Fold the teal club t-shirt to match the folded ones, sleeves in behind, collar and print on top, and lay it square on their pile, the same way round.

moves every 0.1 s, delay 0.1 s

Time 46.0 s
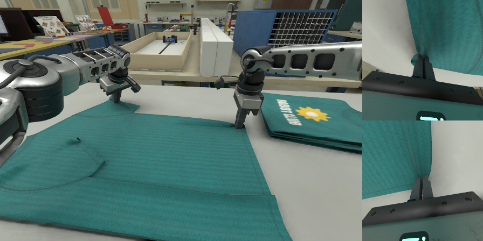C536 R545580351499600500510500599004e581513289 L426579394465589528439500421003e433527308 E506536

hold
L500506500
hold
hold
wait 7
R500502500 L500500498499499498500
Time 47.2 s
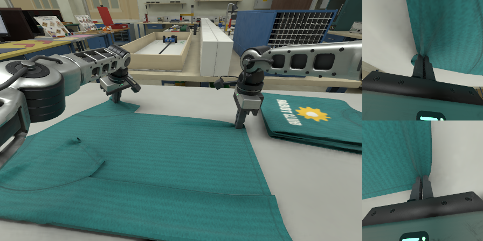C536 R545580351500600501510499599004e581512289 L426579394464589528439500421003e434527308 E506536

R500499499 L501494495499498497500
R500496498 L501488492499497497500
R500494497499500501500 L501484491499497497500
R500493497 L500482491500497497500
R500492497 L500482489500496497500
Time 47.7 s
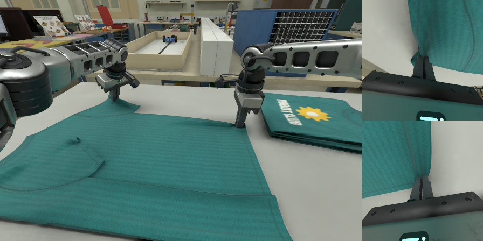C536 R545578349500600499510501599004e582511288 L427573390468591525442502419003e428522306 E506536

R500492497 L500481488499495496500
R500493497 L500481487499495495500
R499493496501499500500 L500480485499495495500
R499492494502499500500 L499478483499493495500
R500493494502500500500 L499477482498492494500
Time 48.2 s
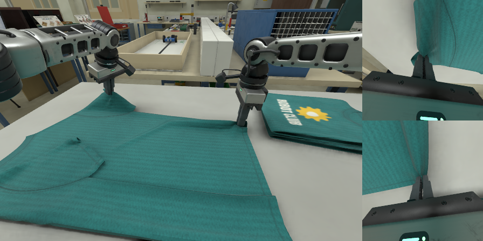C536 R545574348499600500509500600004e583509287 L427564384472593522449505414003e421516303 E506536

R500493494502501500500 L498478481498492494500e486485490
R499493493502500499500 L497479479498492494500e484485488
R499494492502500499500 L497480476498492494500
R499495491502500500500 L498482474498491494500
R499495490502500500500 L498483473498490494500
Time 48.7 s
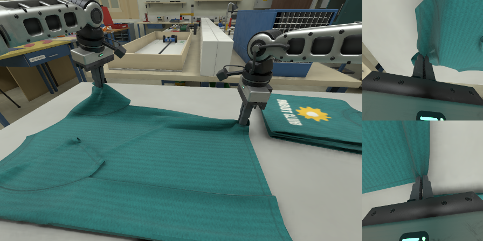C536 R544570344500600504510496599004e587505283 L426551371481597515464508407003e410508295 E506536

R499494490503500500500 L497484470498490494500
R499495489503500500500 L497486468498490494500
R499496488503500500500 L497488466497490494500e478494481
R499497488503500500500 L497491466497490494500
R499498489503500499500 L497496466497489495500
